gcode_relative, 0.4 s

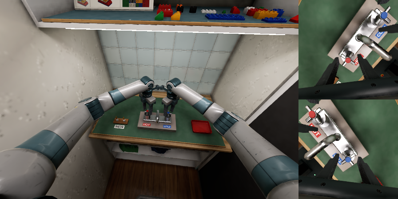R 697 -85 145, 0 0 -100, 70 -72 0, 60. L 699 74 145, 0 0 -100, -71 -70 0, 60. Base. Camera 140 8 821, 71 7 -70, 9 -100 0

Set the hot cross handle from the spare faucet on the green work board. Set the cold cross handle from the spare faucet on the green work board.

T1 G91 G1 X-0.4 Y-0.1 Z-7.5
T2 G91 G1 X-0.3 Y-0.1 Z-7.5
